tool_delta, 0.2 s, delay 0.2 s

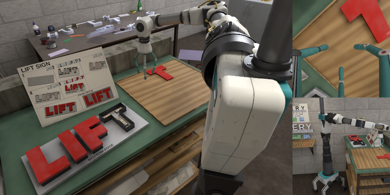R -23 613 1047, 0 100 -1, 86 0 -52, 81, tips 0 -47 200, 41 23 200, -40 23 200. Base. Camera 1549, -2 60 80, 100 3 0

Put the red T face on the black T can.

R616494503501501533501t500500500i500500500m500500500 B500500500
